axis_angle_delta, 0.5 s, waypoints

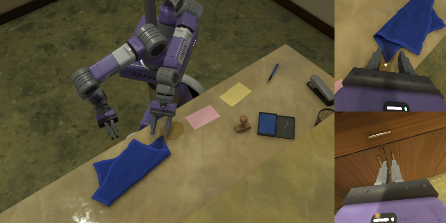R -87 -446 622, 65 -74 -18, -75 -66 0, 12. L 175 -528 844, 3 -70 -72, -100 -4 1, 47. Camera 567 -1458 2199, -23 59 -77, 95 30 -5

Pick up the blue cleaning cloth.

right position: 0.0 0.0 0.0
left position: 0.0 -0.6 -0.2; rotation: -0.98 -0.19 -0.06 0.3
